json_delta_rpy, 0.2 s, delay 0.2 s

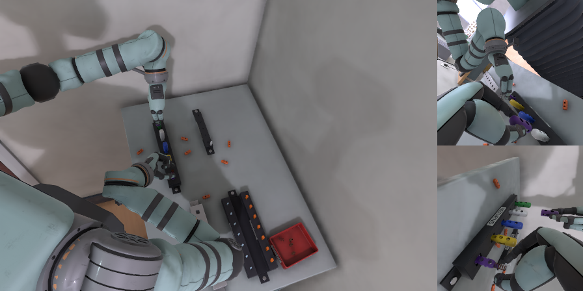R 381 -130 66, 38 -60 -71, 84 54 0, 10, tips 12 24 104, 13 56 106, 6 36 62. L 484 -29 130, 0 0 -100, 80 60 0, 5, tips 13 -27 105, 13 -50 106, 5 -38 52. Base. Camera 40 -359 865, 51 15 -85, 41 -91 9

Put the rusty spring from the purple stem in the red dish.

{"left": {"position": {"x": 0.3, "y": 0.6, "z": -0.1}, "grip": 0.00}}
